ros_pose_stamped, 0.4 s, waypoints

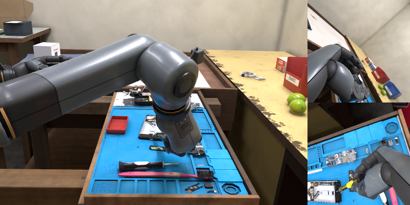R 717 -252 67, 4 85 -52, 47 -47 -75, 3, tips 16 36 123, 24 57 124, 6 54 124, -14 42 57. L 549 23 159, 89 -45 -2, -45 -89 -5, 43, tips 17 -17 124, 26 -76 125, 6 -76 125, -13 -40 67. Camera 451 -746 353, 39 85 -36, 91 -40 3
right_pose: {position: {x: 0.7173, y: -0.2517, z: 0.0674}, orientation: {x: -0.848, y: -0.201, z: -0.134, w: 0.472}}
right_gripper: {position: 0.0032}
right_thumb: {thumb_x: 0.0163, thumb_y: 0.0355, thumb_z: 0.1230}
right_index: {index_x: 0.0244, index_y: 0.0565, index_z: 0.1243}
right_middle: {middle_x: 0.0056, middle_y: 0.0540, middle_z: 0.1244}
right_ring: {ring_x: -0.0135, ring_y: 0.0425, ring_z: 0.0569}
left_pose: {position: {x: 0.5491, y: 0.0228, z: 0.1594}, orientation: {x: 0.692, y: -0.183, z: 0.683, w: 0.147}}
left_gripper: {position: 0.0429}
left_thumb: {thumb_x: 0.0167, thumb_y: -0.0169, thumb_z: 0.1235}
left_index: {index_x: 0.0262, index_y: -0.0764, index_z: 0.1250}
left_middle: {middle_x: 0.0056, middle_y: -0.0762, middle_z: 0.1248}
left_ring: {ring_x: -0.0131, ring_y: -0.0403, ring_z: 0.0667}

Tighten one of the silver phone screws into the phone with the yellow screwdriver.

right_pose: {position: {x: 0.7180, y: -0.2519, z: 0.0660}, orientation: {x: -0.848, y: -0.201, z: -0.134, w: 0.472}}
right_gripper: {position: 0.0000}
right_thumb: {thumb_x: 0.0181, thumb_y: 0.0495, thumb_z: 0.1181}
right_index: {index_x: 0.0233, index_y: 0.0484, index_z: 0.1213}
right_middle: {middle_x: 0.0056, middle_y: 0.0469, middle_z: 0.1206}
right_ring: {ring_x: -0.0136, ring_y: 0.0424, ring_z: 0.0570}
left_pose: {position: {x: 0.5491, y: 0.0229, z: 0.1594}, orientation: {x: 0.692, y: -0.183, z: 0.683, w: 0.147}}
left_thumb: {thumb_x: 0.0168, thumb_y: -0.0170, thumb_z: 0.1236}
left_index: {index_x: 0.0261, index_y: -0.0765, index_z: 0.1249}
left_middle: {middle_x: 0.0056, middle_y: -0.0764, middle_z: 0.1248}
left_ring: {ring_x: -0.0132, ring_y: -0.0404, ring_z: 0.0663}
